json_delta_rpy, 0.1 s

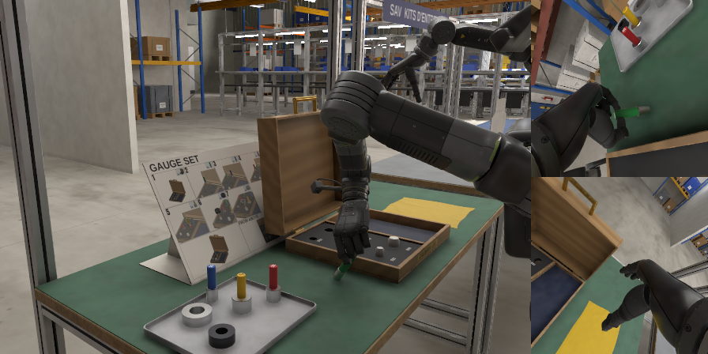R 436 -334 389, 0 0 -100, 100 0 0, 96, tips 15 -12 123, 21 106 124, 4 106 125, -13 107 122, -28 104 102. L 377 166 52, -26 -1 -97, 6 -100 0, 5, tips 18 -32 106, 18 -60 108, 7 -45 65, -10 -42 58, -22 -41 53. Base. Camera 44 1071 473, 51 -83 -23, -85 -53 0

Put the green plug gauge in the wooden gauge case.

{"left": {"position": {"x": 5.0, "y": 0.4, "z": 5.5}, "grip": 0.00, "thumb": {"thumb_x": 0.1, "thumb_y": -1.0, "thumb_z": -1.1}, "middle": {"middle_x": 0.0, "middle_y": 0.3, "middle_z": -1.2}}}
